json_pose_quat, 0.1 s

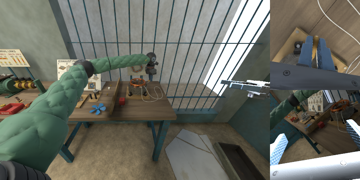R 603 -254 303, 20 98 -7, 93 -21 -29, 110. L 930 132 111, 12 -7 -99, -70 -71 -3, 11. Camera 137 36 493, 80 26 -54, 31 -95 1
{"right": {"position": [0.603, -0.254, 0.303], "rotation": [0.503, -0.629, -0.375, -0.459], "gripper": 0.110}, "left": {"position": [0.930, 0.132, 0.111], "rotation": [0.013, 0.923, -0.379, 0.068], "gripper": 0.011}}

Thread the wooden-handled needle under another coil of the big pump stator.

{"right": {"rotation": [0.504, -0.628, -0.375, -0.459]}, "left": {"position": [0.949, 0.154, 0.110], "rotation": [0.002, 0.950, -0.306, 0.069], "gripper": 0.000}}
